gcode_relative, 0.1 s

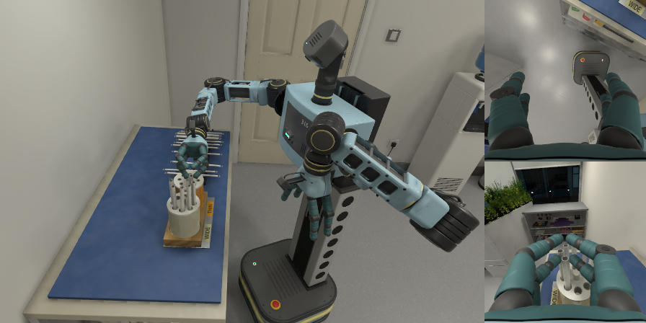R 506 46 257, 37 92 -14, 92 -38 -5, 3, tips 18 -10 131, 19 9 130, -19 13 131, -19 -14 131. L 302 331 290, 0 0 -100, 0 -100 0, 112, tips 19 66 131, 19 -66 131, -19 -66 131, -19 66 131. Base. Camera 668 727 795, -35 -73 -58, -92 39 7

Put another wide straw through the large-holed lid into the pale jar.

T1 G91 G1 X0.0 Y0.0 Z0.0 A0.0 B0.0 C0.0 S15.1
